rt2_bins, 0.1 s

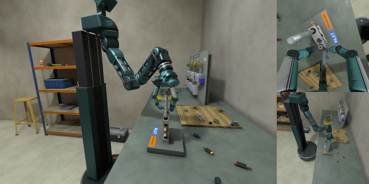R 534 -268 155, 3 -3 -100, -63 78 -4, 44, tips 0 -31 153, 26 15 152, -26 15 153. Base. Camera 626 -834 342, -37 91 -20, 93 37 -3

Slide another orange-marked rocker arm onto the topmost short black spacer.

0 128 128 145 128 128 128 178 128 128 128 128 128 128 128 128 128 128 128 128
